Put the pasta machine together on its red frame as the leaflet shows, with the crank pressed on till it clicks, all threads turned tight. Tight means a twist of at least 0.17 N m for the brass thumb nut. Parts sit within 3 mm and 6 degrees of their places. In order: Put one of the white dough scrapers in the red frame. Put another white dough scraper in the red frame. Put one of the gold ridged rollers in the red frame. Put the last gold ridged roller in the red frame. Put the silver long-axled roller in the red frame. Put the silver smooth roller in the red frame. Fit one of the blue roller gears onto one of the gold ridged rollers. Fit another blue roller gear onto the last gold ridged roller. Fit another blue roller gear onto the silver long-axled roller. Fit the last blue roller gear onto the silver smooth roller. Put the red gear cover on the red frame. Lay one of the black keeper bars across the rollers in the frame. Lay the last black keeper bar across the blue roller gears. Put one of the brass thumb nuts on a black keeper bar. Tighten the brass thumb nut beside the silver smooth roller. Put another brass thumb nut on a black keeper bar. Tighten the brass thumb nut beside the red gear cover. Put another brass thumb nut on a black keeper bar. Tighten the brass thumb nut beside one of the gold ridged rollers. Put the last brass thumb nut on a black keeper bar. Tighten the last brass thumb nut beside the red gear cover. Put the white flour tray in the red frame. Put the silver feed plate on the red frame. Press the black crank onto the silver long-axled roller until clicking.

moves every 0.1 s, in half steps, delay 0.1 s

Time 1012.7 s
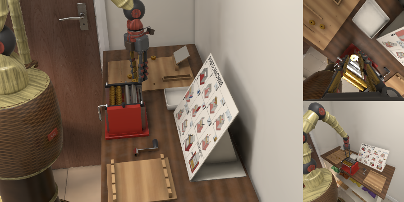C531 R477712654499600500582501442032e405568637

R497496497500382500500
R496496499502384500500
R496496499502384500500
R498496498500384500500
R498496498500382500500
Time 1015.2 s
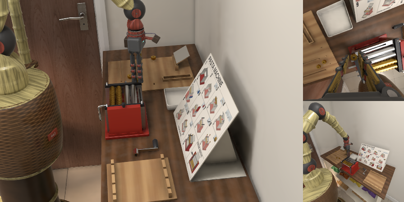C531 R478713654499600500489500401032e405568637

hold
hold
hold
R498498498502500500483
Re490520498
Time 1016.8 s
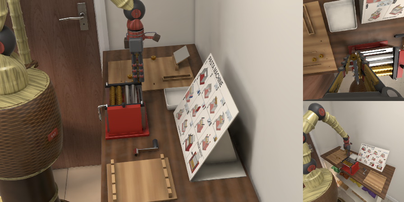C531 R477713654499600500495500400022e404569636

R500496500500616500500
R500496500500618500500
R500496500500618500500
R500496500500618500500
R500496500498618500500
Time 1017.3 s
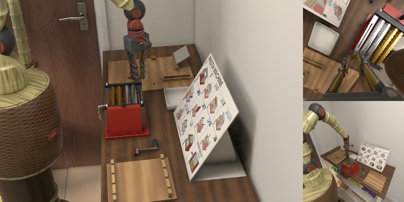C531 R477713654499600500414499448022e405569636

R498496500498618500500
R498496498500618500500
R498496498502618498500
R498496498500618500500
R498496498500618500500
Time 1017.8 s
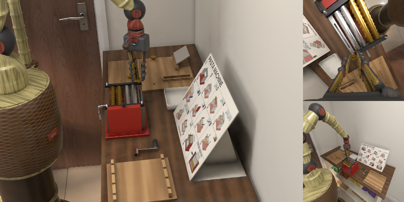C531 R478713654499600500413499548022e405569636

R497496497500616500500
R496496499500616500500
R496496499500616500500
R496496499498616500500
R496496499498618500500
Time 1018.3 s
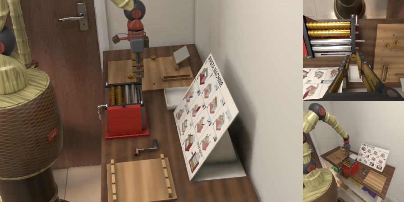C531 R478713654499600500488500599022e405569636

R496496499500618500500
R496496499500616500500
R496496501500616500500
R496496501500616500500
R496496501500618500500
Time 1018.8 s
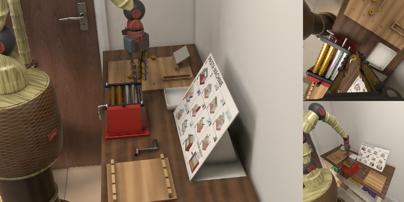C531 R478713653499600500585501552022e405568636

R496496501500618500500
R496496501500616500500
R498496502500616500500
R498496502500616500500
R498496502500616500500
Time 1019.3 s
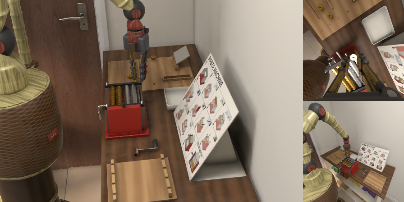C531 R477713654499600500588501452022e405568637

R498496502500592500500
R498496502500548500500
hold
hold
hold
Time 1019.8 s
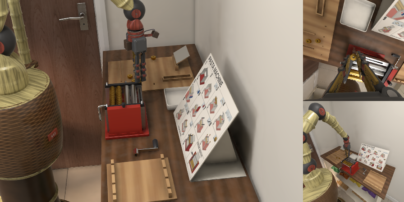C531 R477713654499600500543500410022e405568637

R498496502500500500510
hold
Re493516496
hold
hold
hold
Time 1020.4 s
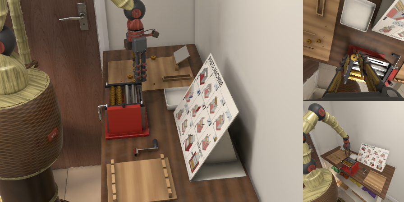C531 R477713654499600499543500410032e404569637

R498498498502476500500
R498498498502434500500
R496496499500402498500
R496496499500390498500
R496496499500390500500
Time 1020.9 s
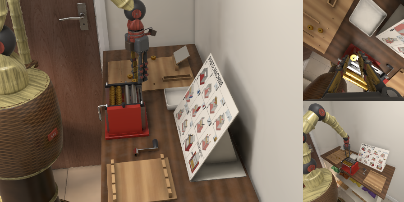C531 R478713654498600500568501426032e404569636

R498496498500390500500
R498496498502390500500
R497496497502390500500
R497496497500390500500
R496496499500390498500
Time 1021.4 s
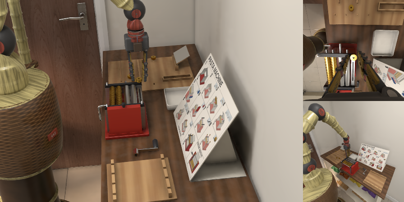C531 R477713654499600500597501525032e404569636

R498496500500390498500
R498498498500390500500
R498498498500390500500
R498498500500390500500
R498496500500390500500
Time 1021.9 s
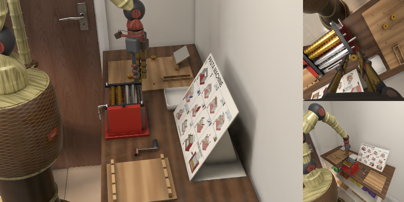C531 R477713654499600500532501595032e404569636

R498496500500390500500
R498496500502390500500
R498496500502390500500
R498496498500390500500
R498496500500390498500
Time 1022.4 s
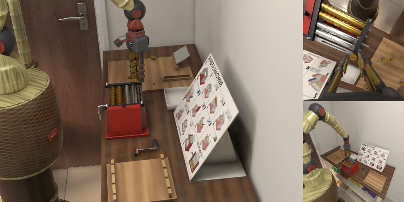C531 R478713654499600500439499579032e405569636

R498496500500390498500
R496496499500390500500
R496496499500390500500
R498498502500390500500
R498498500502390498500
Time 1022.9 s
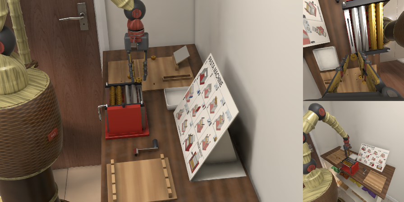C531 R478713654499600500400499493032e405569636

R498496500502390498500
R496496499500390500500
R496496499500388500500
R496496499500412500500
R498496500500456498500
